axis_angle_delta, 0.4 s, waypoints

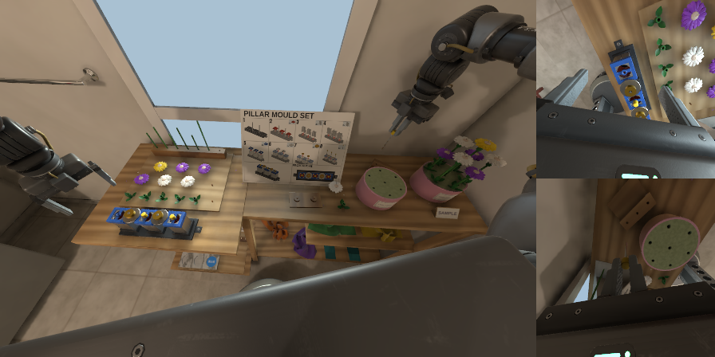R 540 -562 234, 3 0 -100, -98 -22 -3, 12. L 481 440 202, 0 0 -100, 68 -74 0, 110. Base. Head -11 54. Camera 122 -15 649, 58 -11 -81, -19 -98 0

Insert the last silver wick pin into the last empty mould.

right position: 0.0 11.9 4.0; rotation: 0.61 0.77 -0.19 0.3; gripper: 0.0
left position: 0.0 0.1 0.0; rotation: -0.97 -0.22 -0.06 0.1
base: 0.0 0.0 -0.1
